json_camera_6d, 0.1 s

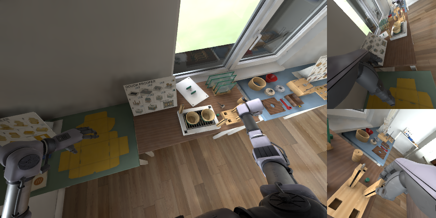R 651 29 855, 0 45 89, 96 -25 13, 17, tips 14 31 124, 22 63 125, 5 62 125, -11 40 61, -27 38 55. L -405 179 569, 0 45 89, -68 65 -33, 96, tips 15 12 123, 26 -105 124, 5 -106 125, -16 -106 122, -40 -102 103. Base. Head -17 63. Camera 1802, 0 -45 -89
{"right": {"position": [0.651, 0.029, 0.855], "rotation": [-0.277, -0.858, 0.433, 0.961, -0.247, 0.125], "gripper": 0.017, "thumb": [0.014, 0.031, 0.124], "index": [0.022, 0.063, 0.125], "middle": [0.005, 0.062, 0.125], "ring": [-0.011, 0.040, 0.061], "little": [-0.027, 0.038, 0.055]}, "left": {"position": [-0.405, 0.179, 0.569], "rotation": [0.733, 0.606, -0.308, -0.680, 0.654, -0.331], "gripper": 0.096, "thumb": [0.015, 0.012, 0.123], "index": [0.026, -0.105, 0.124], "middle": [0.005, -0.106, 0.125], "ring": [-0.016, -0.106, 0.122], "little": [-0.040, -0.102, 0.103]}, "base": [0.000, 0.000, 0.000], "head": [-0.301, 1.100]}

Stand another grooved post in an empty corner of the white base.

{"right": {"position": [0.651, 0.013, 0.825], "rotation": [-0.277, -0.858, 0.433, 0.961, -0.247, 0.125], "gripper": 0.002, "thumb": [0.021, 0.074, 0.101], "index": [0.020, 0.041, 0.115], "middle": [0.005, 0.038, 0.112], "ring": [-0.011, 0.041, 0.058], "little": [-0.027, 0.038, 0.053]}, "left": {"position": [-0.405, 0.179, 0.569], "rotation": [0.733, 0.606, -0.308, -0.680, 0.654, -0.331], "gripper": 0.096, "thumb": [0.015, 0.012, 0.123], "index": [0.026, -0.105, 0.124], "middle": [0.005, -0.106, 0.125], "ring": [-0.016, -0.106, 0.122], "little": [-0.040, -0.102, 0.103]}, "base": [0.000, 0.000, 0.000], "head": [-0.298, 1.100]}
